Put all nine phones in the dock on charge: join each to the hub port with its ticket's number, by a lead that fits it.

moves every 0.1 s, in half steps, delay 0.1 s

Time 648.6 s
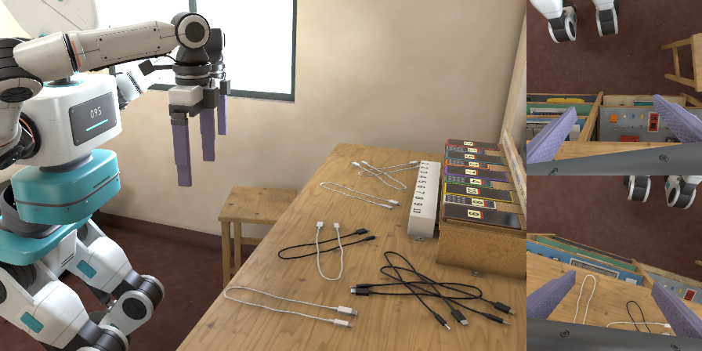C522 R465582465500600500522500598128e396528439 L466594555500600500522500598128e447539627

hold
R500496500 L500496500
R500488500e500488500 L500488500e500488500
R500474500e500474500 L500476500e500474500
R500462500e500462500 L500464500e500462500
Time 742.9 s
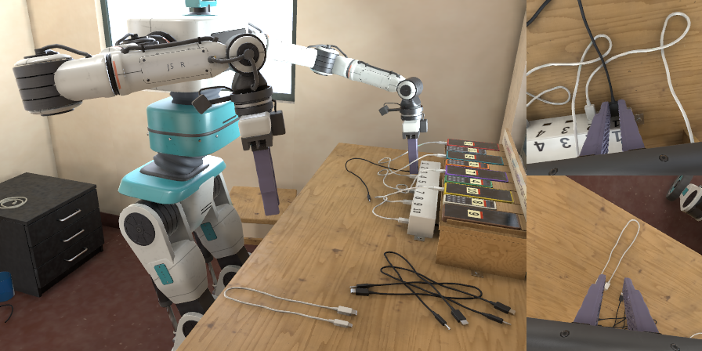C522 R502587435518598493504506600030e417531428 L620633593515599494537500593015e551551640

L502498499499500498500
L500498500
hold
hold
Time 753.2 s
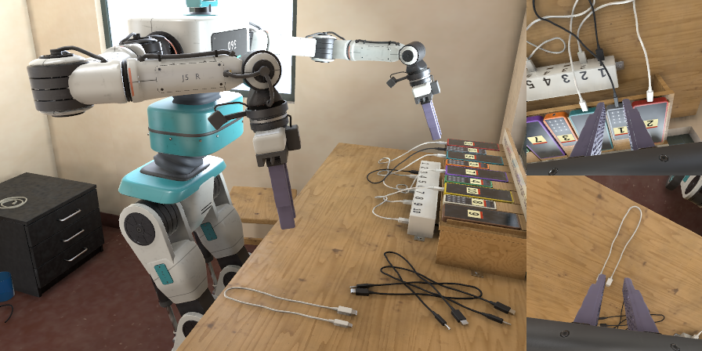C522 R513597432521598495514503599030e425531426 L630599592536592484541500591030e548540651

R585572484503522489500 L379464506508520509500
R586574481499522487500 L374476504510522513500
R578580484496522484500 L373480503512522514500
R558576488496516484500 L372478501513520515500
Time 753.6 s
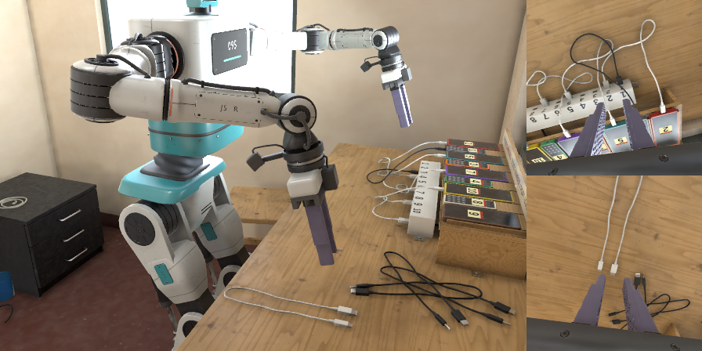C522 R531613429528596491530500595030e439534426 L603592593528595486554497584030e541537663

R531568494496508489500 L371478504513520515500
R510548497 L383482504514520513500
R503522501 L407484502512516509500
R500504500 L439490502507510508500
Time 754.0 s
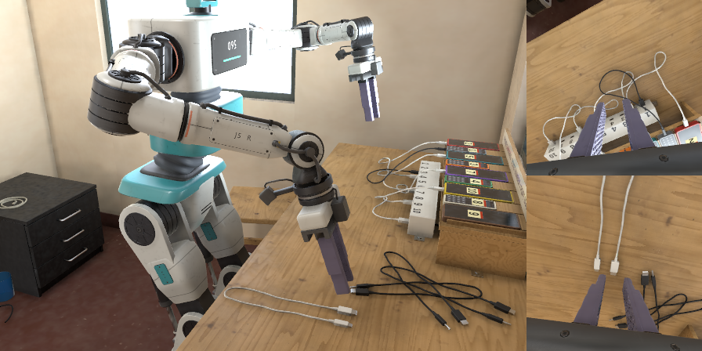C522 R535624428532594489533500594030e443538427 L579588593519598492565493576030e537535667

L471498502503504505500
hold
hold
hold
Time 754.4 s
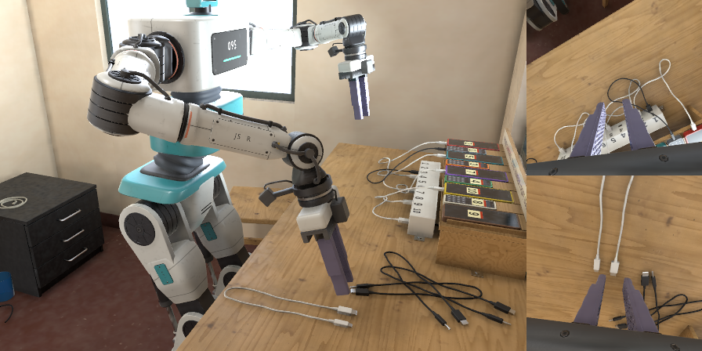C522 R535624428532594488533500594030e443538427 L575588594517598493567494574030e537535667

R501530497
R501560497500502500500
R501564497
R502546499e511510503
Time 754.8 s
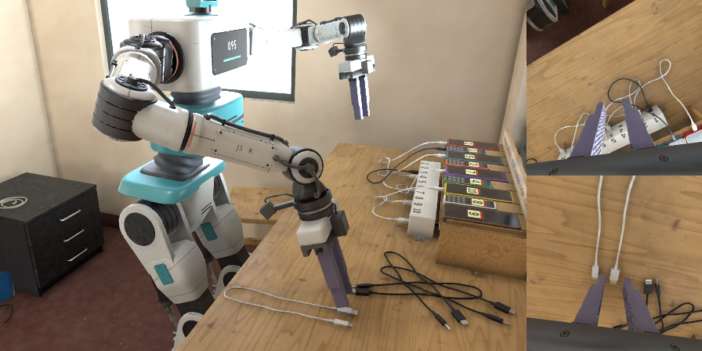C522 R536634427532594488534500594030e445542427 L575588593517598493567494574030e537535667

R500524500e510500501
Re503500501
hold
hold
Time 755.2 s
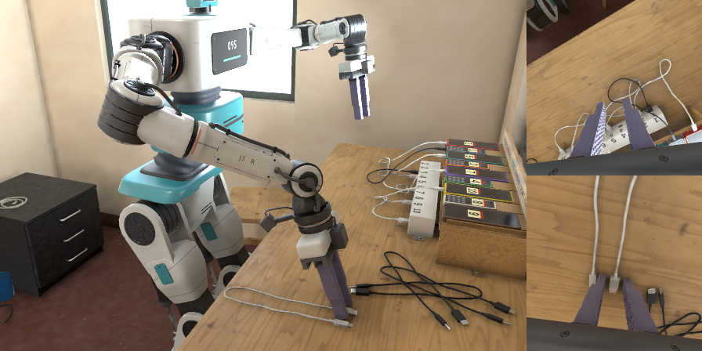C522 R536636427532594488534500594030e446542428 L575587593517598493567494574030e537534667

R500500500500500500470
hold
hold
hold
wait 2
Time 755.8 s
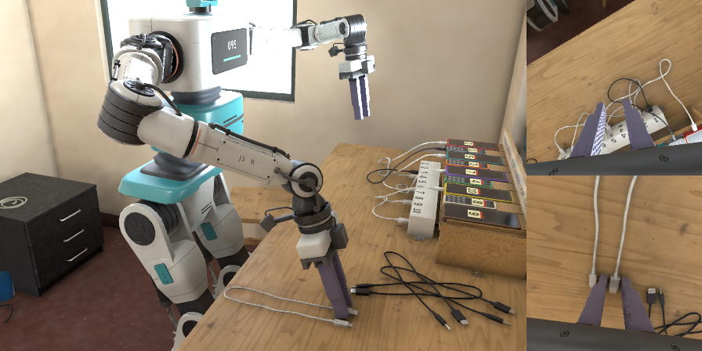C522 R536637427532594488534500594015e446542428 L575588594517598493567494574030e537534667

R500494500
R498466501
R497432502
R496400500
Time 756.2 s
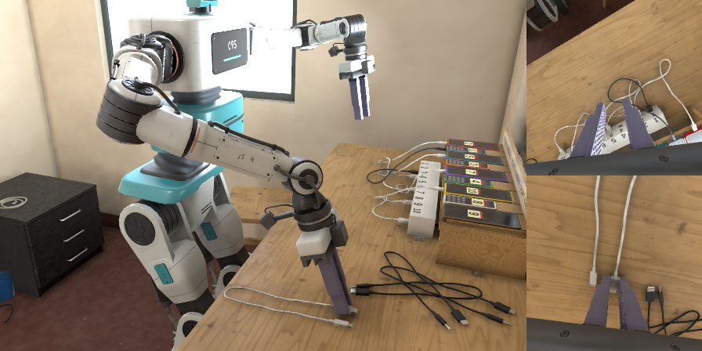C522 R535631427532594488534500594015e444539427 L575588593517598493567494574030e537534667

R496380500
R495374503498500492500
R495374503494500485500e451466498 Le502500499
R498374508490500478500
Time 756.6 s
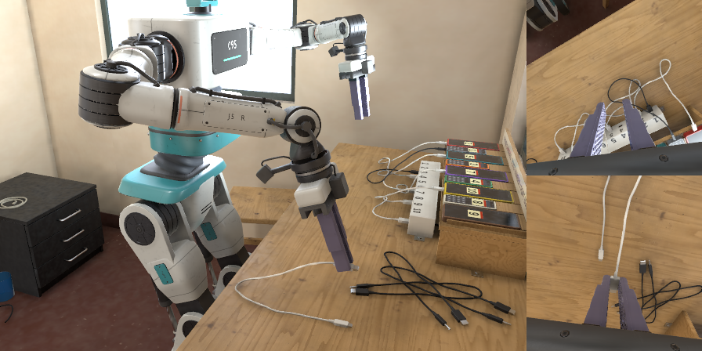C522 R534606428536592487534500594015e435532426 L575588594517598493567494574030e537534667

R505380520490500474500
R522406552492502477500
R540436583494502485500
R552468604e579480502
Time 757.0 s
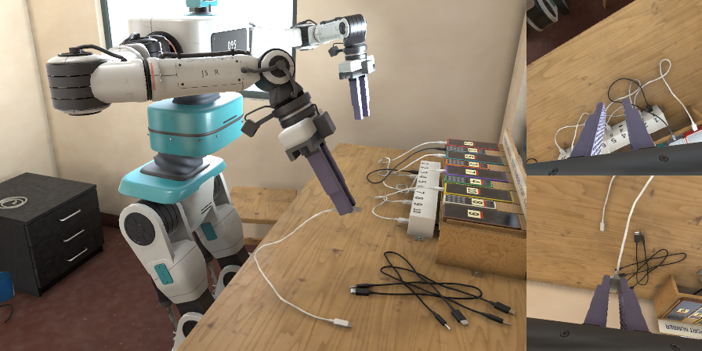C522 R537582436551584480535501594015e433529426 L575587593517598493567494574030e537534667

R556490611e602478509
R557500613502500499500e612484520
R557502613e612486529
R557502613e615484541
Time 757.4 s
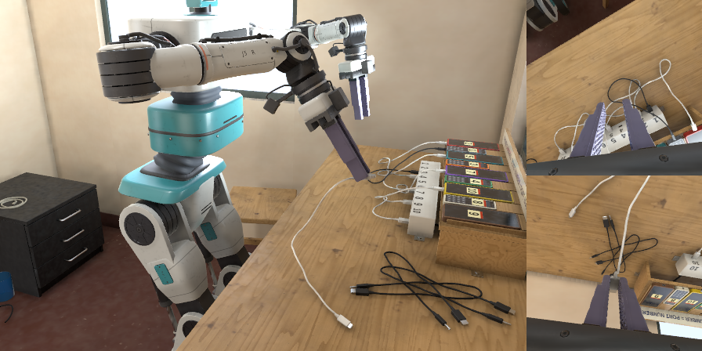C522 R549580460552583479536501593015e457525430 L575588594517598493567494574030e537534667

R558500614e614486551
R558500614500502500500e613490563
R555500614e607494573
R555500614e598496580
